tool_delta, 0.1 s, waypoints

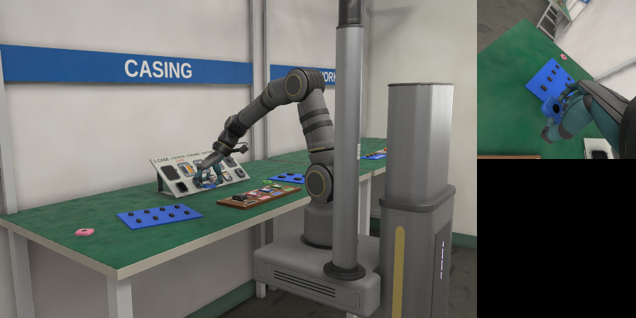R -101 290 1280, 0 100 0, -91 0 -42, 21, tips 14 15 90, 14 62 91, 6 37 57. Base. Camera 364, 0 15 99, 100 2 0

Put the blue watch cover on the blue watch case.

R454365506501500474498t500501500i500497499m500500500
